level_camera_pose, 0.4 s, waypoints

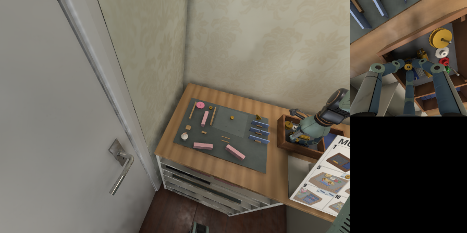R 546 642 328, 0 100 0, 97 0 23, 21, tips 0 -19 147, 16 9 146, -14 12 146. Base. Camera 699, 0 82 58, 100 0 0
R636661332500600500597500523021t500500500i500500500m500500500 B500500500

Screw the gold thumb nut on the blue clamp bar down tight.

R636660332500600500536500593022i501501500m498499500
